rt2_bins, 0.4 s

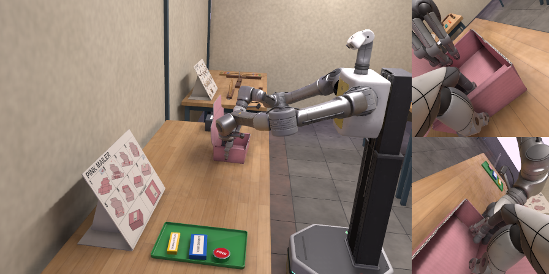R 630 -5 108, 26 3 -96, 5 100 4, 30, tips 15 27 134, 25 70 136, 6 78 136, -11 74 132. L 655 111 29, 9 2 -100, 7 100 3, 4, tips 17 -41 132, 24 -61 133, 6 -62 132, -11 -62 131. Base. Camera 524 1815 784, 13 -93 -36, -99 -15 3

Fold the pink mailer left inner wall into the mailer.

0 106 163 140 136 77 133 219 129 132 128 128 121 127 128 123 128 128 122 128 128 128 128 128 128 128 255 128 127 128 128 129 127 128 129 128 128 128 128 128 128 128
